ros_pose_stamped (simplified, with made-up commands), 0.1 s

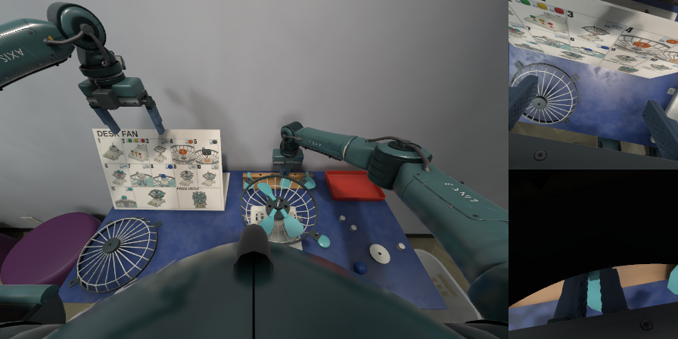R 577 -129 841, -2 0 -100, 1 -100 0, 13. L 490 309 1127, -1 1 -100, -1 -100 -1, 110. Base. Head 0 48. Camera 108 0 1389, 67 0 -74, 0 -100 0
right_pose: {position: {x: 0.5766, y: -0.1290, z: 0.8409}, orientation: {x: 1.000, y: 0.006, z: -0.008, w: 0.000}}
right_gripper: {position: 0.0134}
left_pose: {position: {x: 0.4903, y: 0.3088, z: 1.1265}, orientation: {x: -1.000, y: 0.003, z: 0.006, w: 0.003}}
left_gripper: {position: 0.1100}
base: {forward: 0.0000, left: 0.0000, turn_left: 0.000}
head: {pan: -0.002, tilt: 0.839}

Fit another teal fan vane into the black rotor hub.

right_pose: {position: {x: 0.5764, y: -0.1290, z: 0.8408}, orientation: {x: 1.000, y: 0.006, z: -0.008, w: 0.001}}
right_gripper: {position: 0.0000}
base: {forward: 0.0001, left: 0.0001, turn_left: 0.000}
